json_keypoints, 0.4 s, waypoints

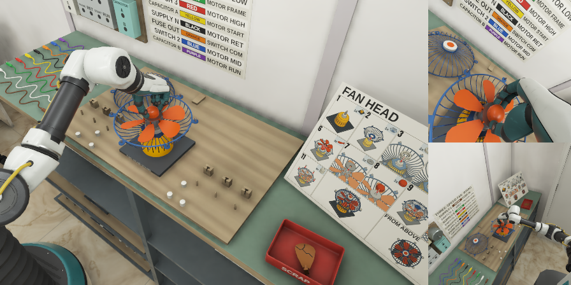R 489 -460 164, 0 1 -100, 98 -18 0, 27, tips 14 26 124, 24 68 125, 6 68 125, -9 40 58, -21 40 53. Base. Camera -35 -890 731, 62 29 -72, 44 -90 1
{"arm": {"points": [488.8, -460.5, 283.8, 465.7, -455.6, 163.8, 511.7, -463.8, 163.7], "thumb": [13.8, 26.3, 124.3], "index": [23.6, 67.8, 125.1], "middle": [6.4, 68.2, 124.5], "ring": [-9.5, 39.9, 58.2], "little": [-21.3, 40.2, 52.7]}, "base": [0.0, 0.0, 0.000]}

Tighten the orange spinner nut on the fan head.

{"arm": {"points": [488.6, -458.7, 284.3, 481.0, -444.9, 164.2, 497.0, -473.3, 164.4], "thumb": [16.9, 43.2, 119.4], "index": [22.2, 59.1, 122.7], "middle": [6.3, 60.6, 121.9], "ring": [-9.5, 40.7, 57.5], "little": [-21.4, 41.4, 51.2]}, "base": [-0.3, 0.2, 0.000]}
